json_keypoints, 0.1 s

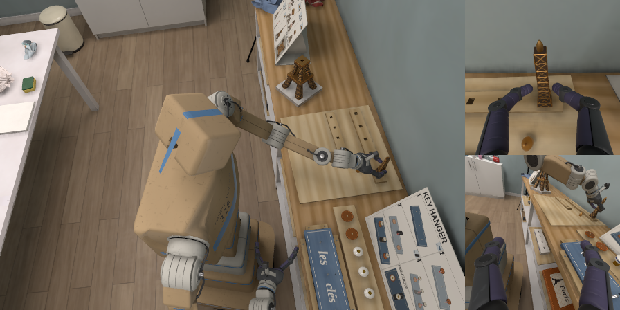R 269 -95 124, 11 94 -33, 98 -5 19, 126, tips 0 -74 146, 0 74 147. L 673 310 85, 79 25 -56, 28 -96 -2, 32, tips 0 25 146, 0 -24 146. Base. Camera 277 -434 1381, -16 49 -86, 98 15 -9
{"right": {"points": [255.5, -207.9, 163.4, 197.3, -91.6, 110.1, 340.6, -99.0, 137.8], "thumb": [0.0, -74.4, 146.1], "index": [0.0, 73.7, 146.7]}, "left": {"points": [577.9, 279.9, 152.1, 680.6, 284.4, 84.9, 665.7, 334.6, 85.9], "thumb": [0.0, 24.7, 146.3], "index": [0.0, -24.3, 146.4]}, "base": [0.0, 0.0, 0.000]}

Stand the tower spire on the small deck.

{"right": {"points": [255.8, -207.8, 163.4, 197.5, -91.6, 110.2, 340.8, -99.0, 137.7], "index": [0.0, 73.6, 146.8]}, "left": {"points": [578.0, 280.1, 152.1, 679.2, 289.4, 84.9, 667.2, 330.0, 85.7], "thumb": [0.0, 18.8, 146.3], "index": [0.0, -20.4, 146.3]}, "base": [0.1, 0.0, 0.000]}
